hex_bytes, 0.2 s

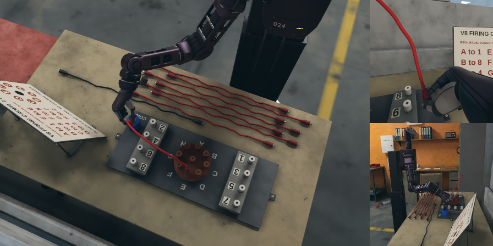R -198 1029 474, 32 77 -55, -82 -5 -57, 4, tips 13 27 104, 13 50 105, 5 38 53, -8 36 48, -18 35 43. Base. Camera 1178, 0 91 41, 100 1 0

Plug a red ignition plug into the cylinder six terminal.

9088589777F99838A6FFF800800800800800800800800800800800800800800800800800800
